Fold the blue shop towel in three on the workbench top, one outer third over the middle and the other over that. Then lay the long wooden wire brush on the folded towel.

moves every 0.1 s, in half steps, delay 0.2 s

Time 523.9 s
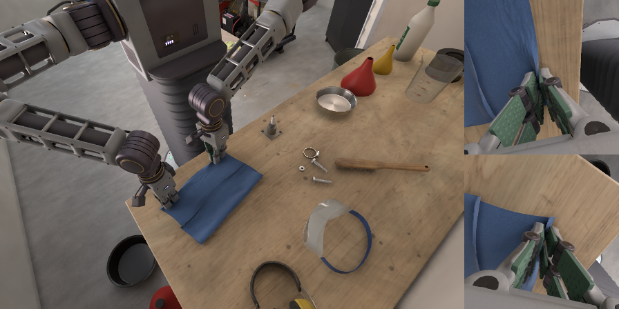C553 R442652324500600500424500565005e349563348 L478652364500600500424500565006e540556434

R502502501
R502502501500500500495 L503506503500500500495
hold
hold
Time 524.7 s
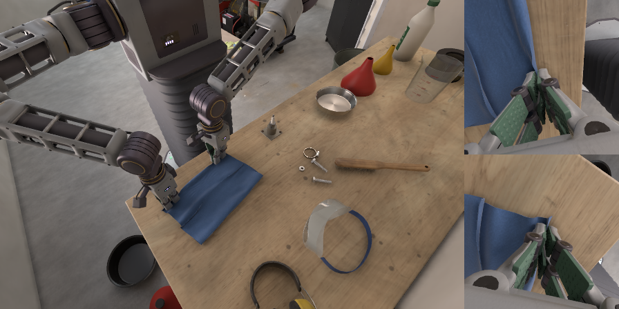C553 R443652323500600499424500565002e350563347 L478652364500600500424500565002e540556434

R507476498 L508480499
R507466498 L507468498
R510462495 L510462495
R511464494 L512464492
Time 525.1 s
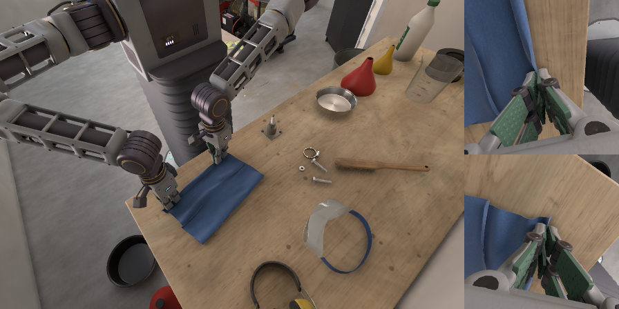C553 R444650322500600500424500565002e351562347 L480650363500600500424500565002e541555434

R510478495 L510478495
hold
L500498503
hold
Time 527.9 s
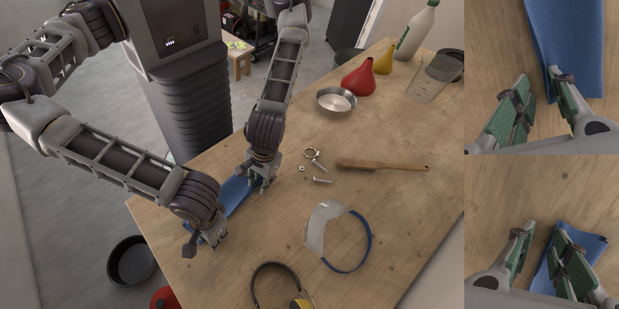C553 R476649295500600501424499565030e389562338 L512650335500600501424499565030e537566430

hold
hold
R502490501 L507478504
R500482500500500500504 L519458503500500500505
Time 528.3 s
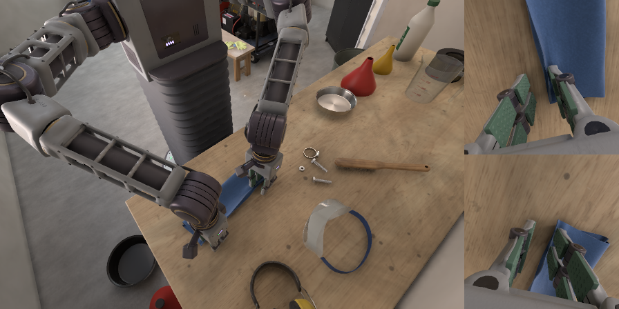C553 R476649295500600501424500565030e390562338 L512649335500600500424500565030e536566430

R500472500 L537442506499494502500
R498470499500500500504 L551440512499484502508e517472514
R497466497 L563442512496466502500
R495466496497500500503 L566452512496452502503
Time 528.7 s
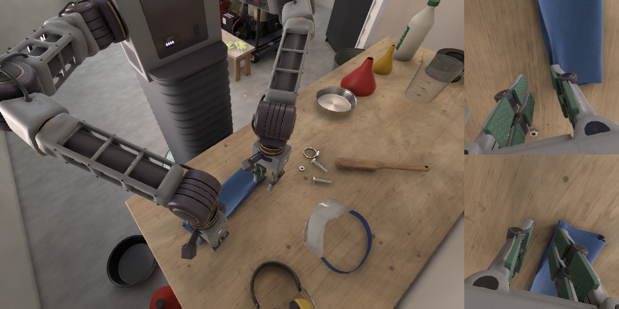C553 R476645294500600501424500565036e390561338 L518641335500600500422500562038e539563432

R491464492 L569462512496444502500
R486462488500500500504 L568468513496442502503
R479462485 L563474512493442502500
R472464481500500500504 L562480514493442502500
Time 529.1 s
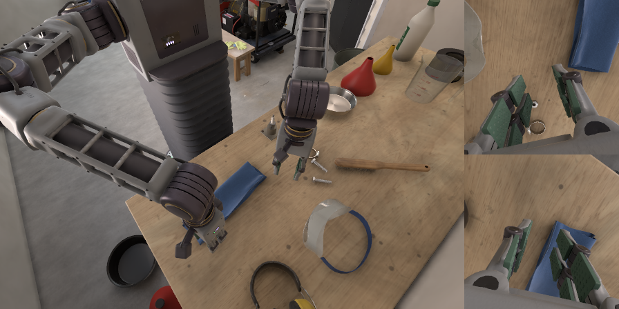C553 R475639292500600500424500565041e388559339 L532632337499600497405500531045e545556437

R466466478e490488502 L561482515494442500500
R461470477500500500504 L559484514496444499505
R457474476 L558486513496442499500
R454480474500500500503 L558488513494442498500
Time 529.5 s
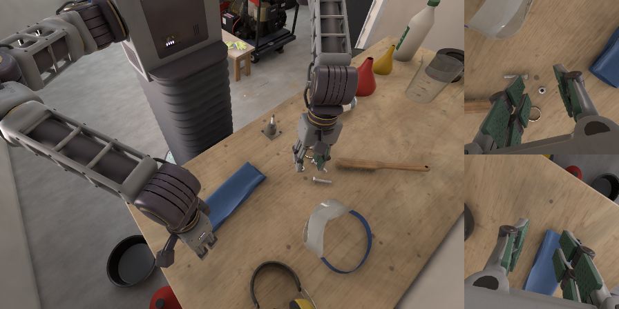C553 R469632287500600500424500565050e384556339 L545628339501600492401500489048e551553443

R456484475 L559490514494442498503
R456486475 L561492515494442498505
R459488478 L562494514495444496500
R462490480 L564494515495444496500
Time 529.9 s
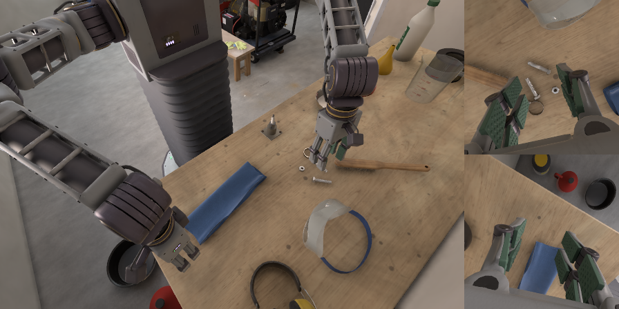C553 R459629281501600500424500565055e378556340 L558626341506599490415500448055e554551447

R463494484 L565496516495442496500
R466494484 L568498516497442495500e491504489
R471494485499500502500 L569502517497444495500e489508482
R474496488 L569504517497448495500
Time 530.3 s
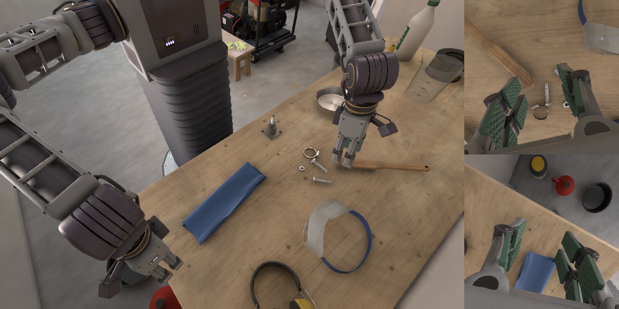C553 R451628277501600500424500565055e373556340 L572626344513599491444500417056e555550449

R477496490 L567510518498454496500
R480496493 L561514515500462497500
R484496494 L549518513500478497500
R487496497 L535518512
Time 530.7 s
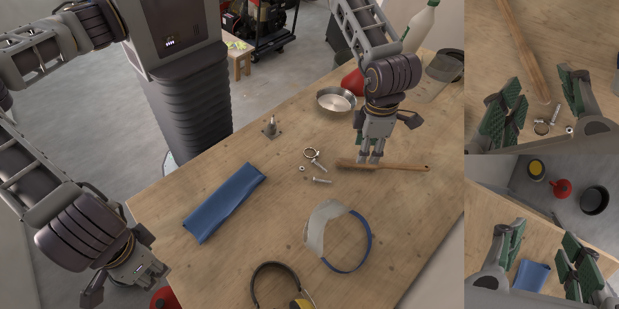C553 R445627273500600500424500565055e370557341 L586628346519598495478500403056e554552447

R493496499 L519510508
hold
hold
R499496504
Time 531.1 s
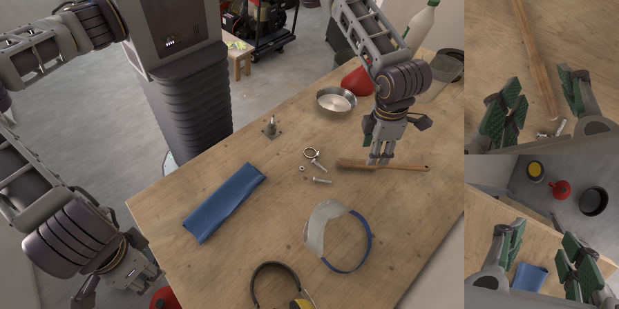C553 R443627272500600500424500565055e369557341 L593632347520598497484500401056e554556446

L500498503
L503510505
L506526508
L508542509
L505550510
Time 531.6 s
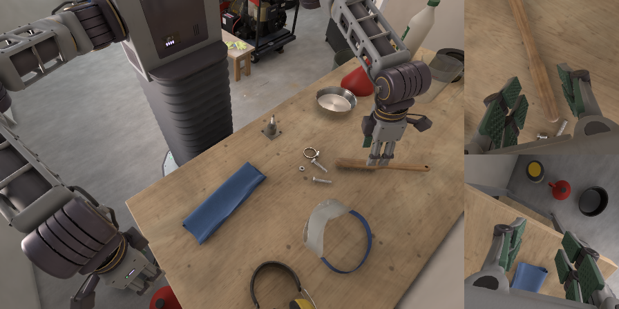C553 R443627272500600500424500565055e369557341 L593633347520598497484500401056e554556445

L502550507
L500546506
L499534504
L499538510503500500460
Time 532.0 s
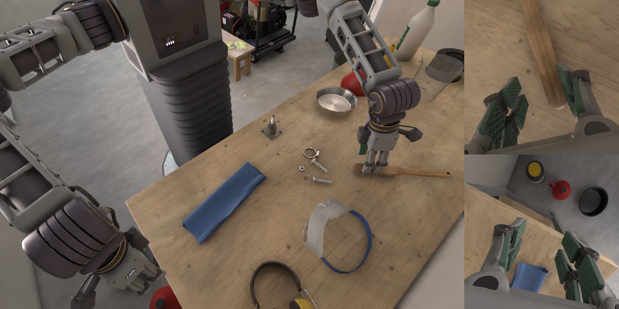C553 R443627272500600500424500565055e369557341 L595643348520598496484500401056e554562445

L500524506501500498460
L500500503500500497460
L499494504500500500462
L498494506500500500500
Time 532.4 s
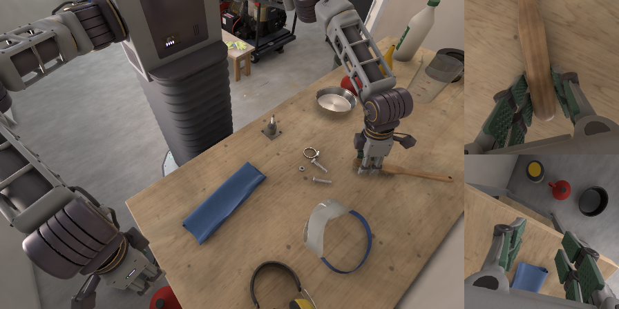C553 R443628272500600500424500565055e369557341 L595649348520598497484500401030e553565444

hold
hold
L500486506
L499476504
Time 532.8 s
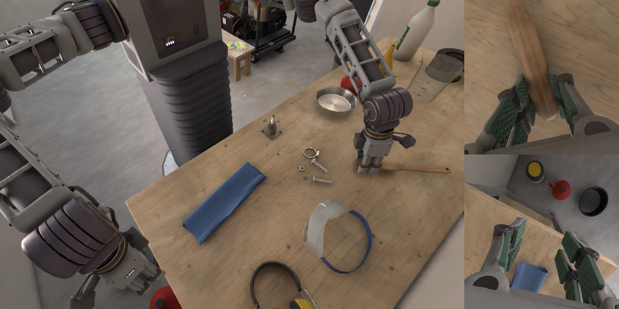C553 R443627272500600500424500565055e369557341 L594649348520598497484500401029e553565444

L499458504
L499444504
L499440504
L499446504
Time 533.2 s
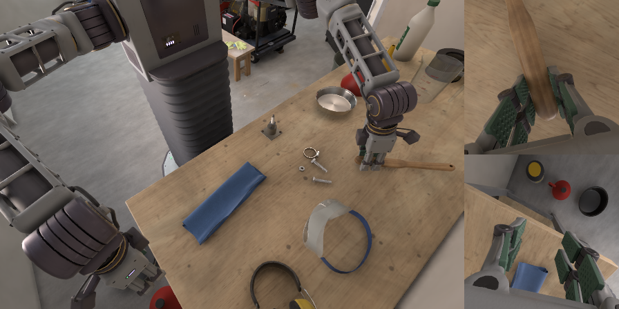C553 R443628272500600500424500565055e369557341 L595644348520598497484500401029e554563445

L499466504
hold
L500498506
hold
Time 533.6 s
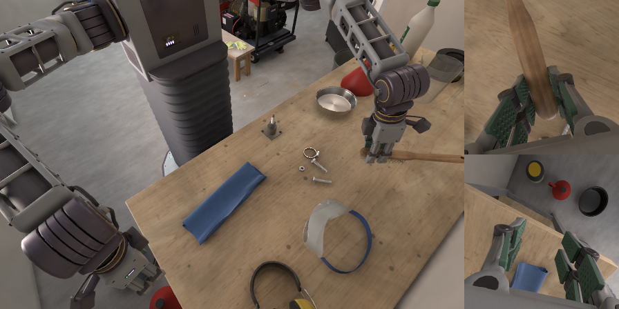C553 R443627272500600500424500565055e369557341 L594635348520598497484500401029e554558446

L498494506
L483484504
L466474503500502500500
L448472500500512500500
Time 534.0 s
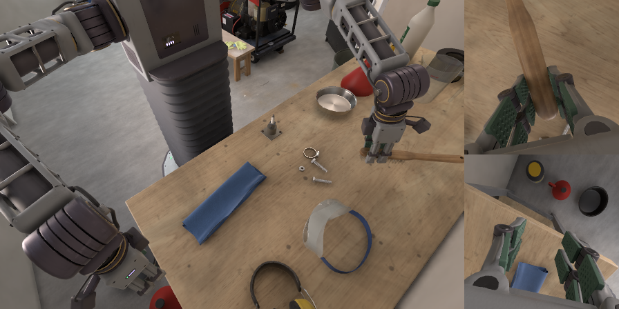C553 R443628272500600500424500565055e369557341 L594635348520598497484500401029e554558446

L433474498500524500500
L425480499500538500500e499474507
L425484499500548500500
L429488497500554500500
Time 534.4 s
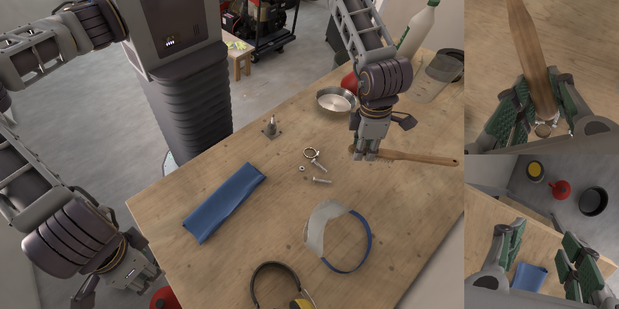C553 R443627272500600500424500565055e369557341 L582630347520598494472500404029e555552449

L432490497500556500500
L436494498500556500500
L438496499500556500500
L439496500500556500500
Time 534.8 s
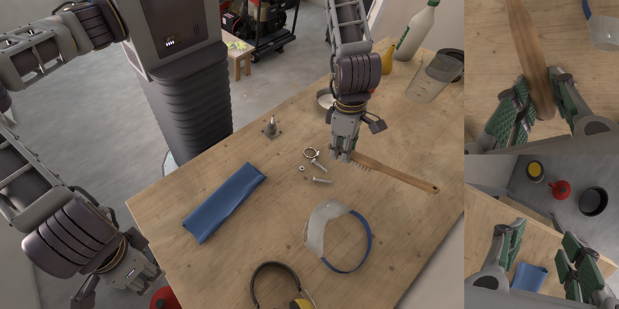C553 R443627272500600500424500565055e369557341 L567628346516598487436501423029e557547452

L440496499499554502500
L442498500499554502500
L442500500500556500500
L443500499500556500500
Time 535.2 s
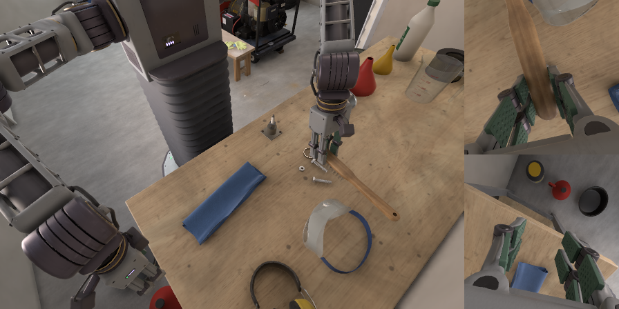C553 R443627272500600500424500565055e369557341 L554628345509598482411500455029e558547454

L442500497500556500500e495512488
L440502499500556500500e493512486
L439504500500556500500e493516486
L439508500499556502500e493522484
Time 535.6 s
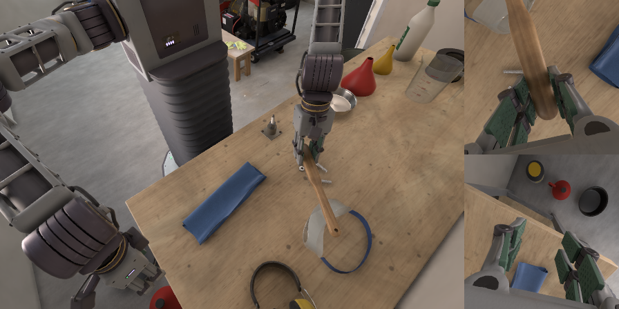C553 R443627272500600500424500565055e369557341 L541629344501598480400500496029e559549454

L439508498499554502500
L433510498500554500500
L429514500498556499500
L425520499497554500500
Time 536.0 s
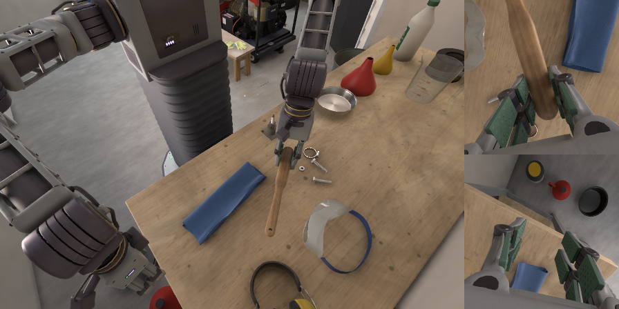C553 R443627272500600500424500565055e369557341 L528631344493598481407500536029e557552451

L419530499499548502500
L422538499499530502500
L433544498
L452544501
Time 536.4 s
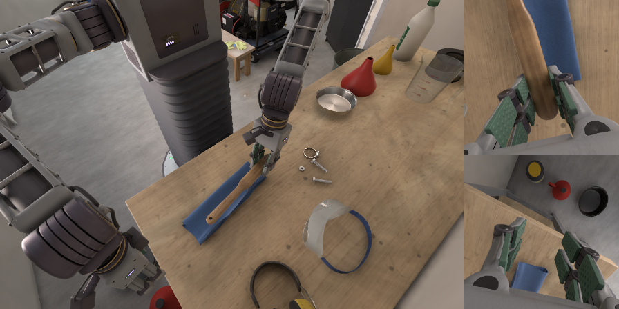C553 R443627272500600500424500565055e369557341 L511637343486598485427500568029e554557445

L472538502
L489524504
L497514503
L500506503
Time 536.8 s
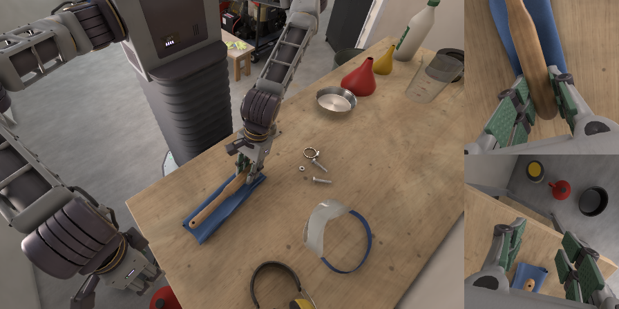C553 R443628272500600500424500565055e369557341 L502647342486598485428500569029e549561440

L500500503
hold
hold
hold
hold
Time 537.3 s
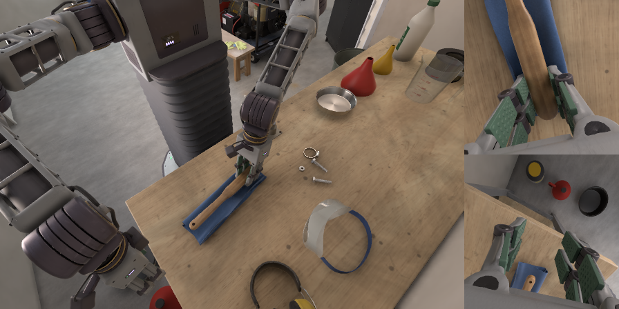C553 R443627272500600500424500565055e369557341 L502649342486598485428500569029e549563440

hold
L502498501
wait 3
L500498503500500500519
hold
hold
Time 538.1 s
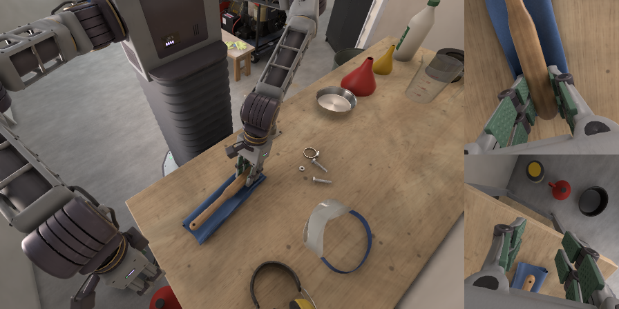C553 R443627272500600500424500565055e369557341 L502649342486598485428500569029e549563440

hold
L500488506
L502472507
L502452510
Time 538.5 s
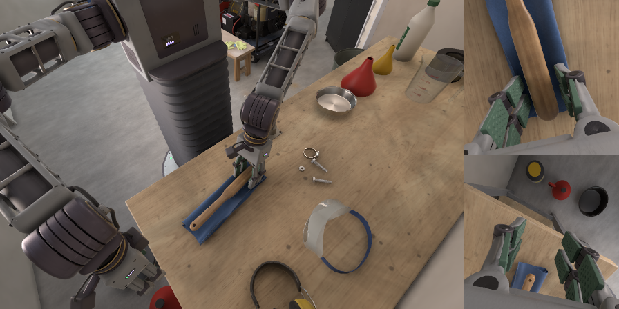C553 R443628272500600500424500565055e369557341 L502649342486598485428500569048e549563440

L502436513
L503424521500500500503e508462515
L502416531e511458520
L499414541500500500508e515456529
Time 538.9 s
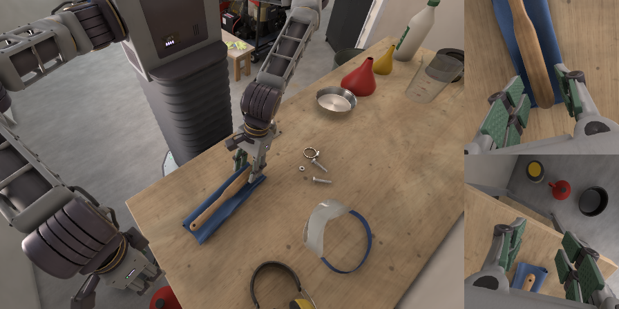C553 R443627272500600500424500565055e369557341 L503640343486598485428500569048e551559442

L495414551
L493422557500502500507
L492436562
L492452559502500501504
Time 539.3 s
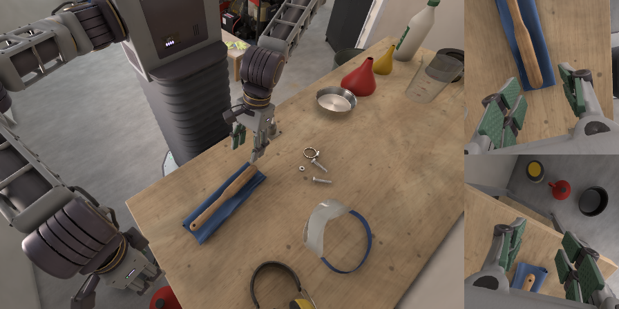C553 R443628272500600500424500565055e369557341 L503623351486598484427501569059e555548449

L493466552
L494478537
hold
hold
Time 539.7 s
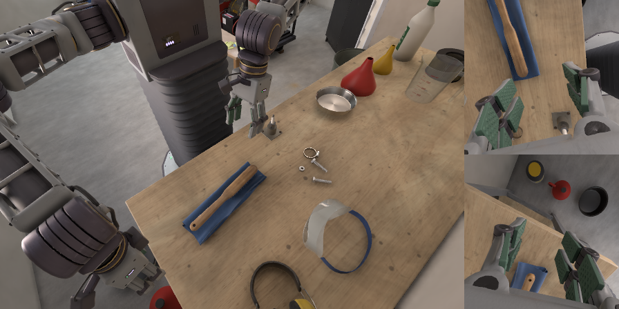C553 R443627272500600500424500565055e369557341 L501612362486598484428501569070e559542458

L500498503
hold
hold
hold
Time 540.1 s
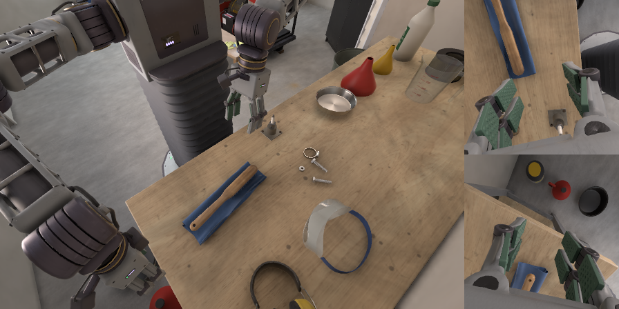C553 R443628272500600500424500565055e369557341 L501611364486598485428500569070e560542459

L500496503
hold
hold
hold
